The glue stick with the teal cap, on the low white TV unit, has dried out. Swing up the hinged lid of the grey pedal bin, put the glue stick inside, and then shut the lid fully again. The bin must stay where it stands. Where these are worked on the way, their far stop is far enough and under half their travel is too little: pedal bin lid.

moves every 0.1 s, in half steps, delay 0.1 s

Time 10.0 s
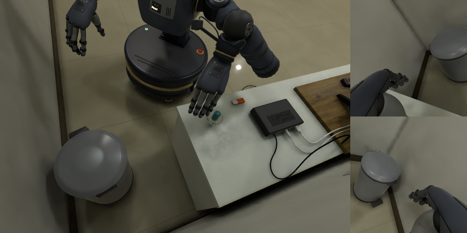C560 R445614388500600500458500409096t515488623i521606624m504606625r487607622l472604602e390585455 L537614337500600500542500591096t515512623i521394624m504394625r487393622l472396602e606617381

R500538500e500538500 L500538500e500538500
R500538500e500540500 L500540500e500540500
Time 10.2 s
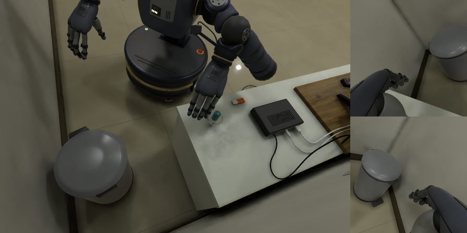C560 R445618388500600500458500409096t515488623i521606624m504606625r487607622l472604602e390589455 L537618337500600500542500591096t515512623i521394624m504394625r487393622l472396602e606621381

R500534500e500536500 L500534500e498538498
R500526500e502532500 L500524502e494534496
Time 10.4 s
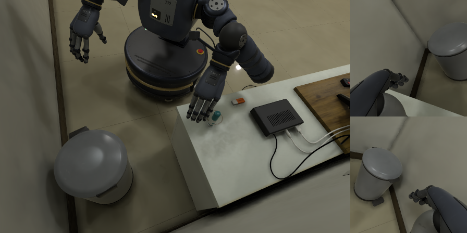C560 R445622388500600500458500409096t515488623i521606624m504606625r487607622l472604602e390593455 L537622337500600500542500591096t515512623i521394624m504394625r487393622l472396602e606625381

R500516500e502522500 L500516502e496522496
R500508502 L500508500
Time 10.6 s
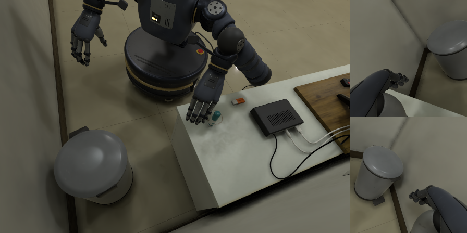C560 R445625388500600500457500410096t515488623i521606624m504606625r487607622l472604602e390596455 L537625337500600500542500591096t515512623i521394624m504394625r487393622l472396602e605628380

hold
hold
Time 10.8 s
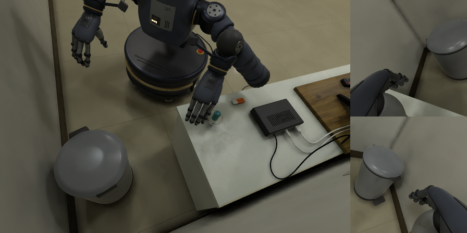C560 R445625388500600500457500409096t515488623i521606624m504606625r487607622l472604602e390596455 L537625337500600500542500591096t515512623i521394624m504394625r487393622l472396602e605628380

R500502500
hold
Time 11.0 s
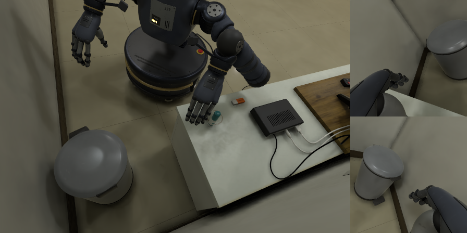C560 R445625388500600500458500409096t515488623i521606624m504606625r487607622l472604602e390596455 L537625337500600500542500591096t515512623i521394624m504394625r487393622l472396602e605628380

L498502500t500498501i500502501m500502500r500503500l500502501
L478508503492498500500t500490501i500510501m500511500r500511500l500508504
L450516509482494498500t500489501i500511501m500512500r500512500l500508504
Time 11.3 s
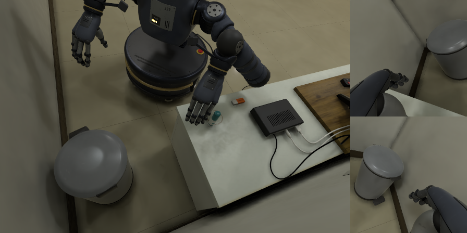C560 R445625388500600500458500409096t515488623i521606624m504606625r487607622l472604602e390596455 L536625337500600499542501591096t515511623i521395625m504395625r487395622l472397603e605628380

L428524512476492495500t500487500i500513500m500512500r500512500
L414530514470492497500t500488500i500511500m500512500r500512500l500505502
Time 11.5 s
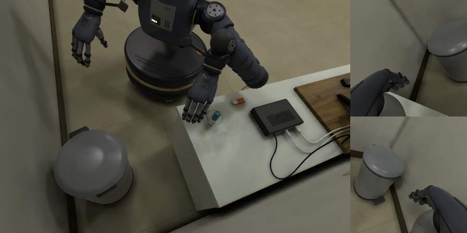C560 R445625388500600500458500409096t515488623i521606624m504606625r487607622l472604602e390596455 L530628337502600491540508591082t515502624i521405626m504404625r487404622l472403606e600630377

L406534515468492497500t500487500i500512500m500512500r500512500l500511503
L404536515468492499500t500486500i500512500m500512500r500512500l500519503
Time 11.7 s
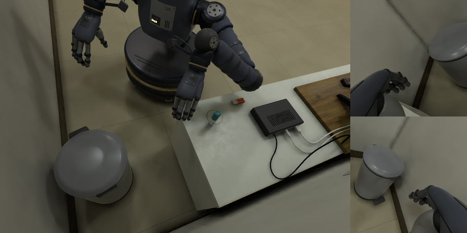C560 R445625388500600500458500409096t515488623i521606624m504606625r487607622l472604602e390596455 L520631339503598479537518591068t515495624i521412625m504411625r488411622l472405607e593633374

L406536513466492501500t500488500i500511500m500512500r500512500l500517502
L406538511466494501500t500498500i500501500m500501500r500505500l500506500
